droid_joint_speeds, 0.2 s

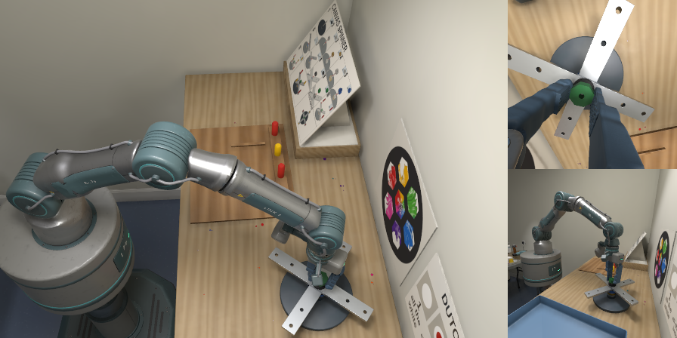R joints 13 53 68 0 59 -75, 708 -148 116, 0 1 -100, -88 47 0, 34. Torso joints 263. Base. Camera 547 -657 1260, 0 60 -80, 100 0 0

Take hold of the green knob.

[-0.04, 0.03, -0.06, 0.00, 0.02, 2.15, 1.00, 0.000, 0.000, 0.000, 0.00]
